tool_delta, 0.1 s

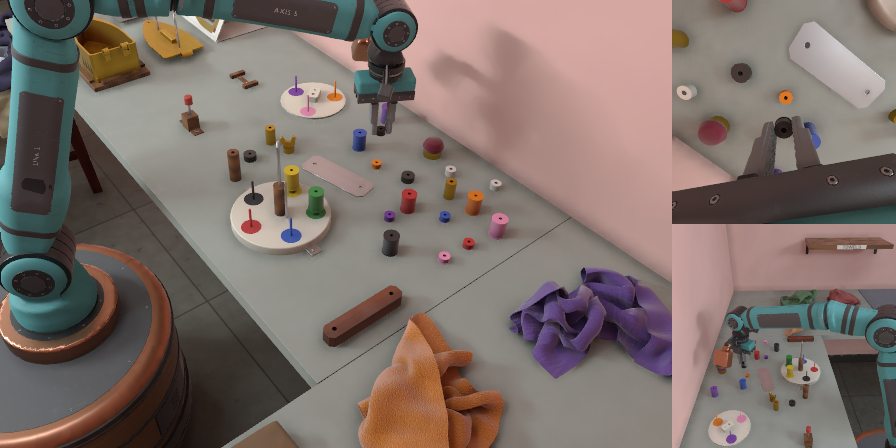R 110 724 1052, 0 100 0, -99 0 -16, 20. Base. Camera 817, 2 69 73, 100 -3 0

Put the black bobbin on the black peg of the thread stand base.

R525570478500500490480 B500500500
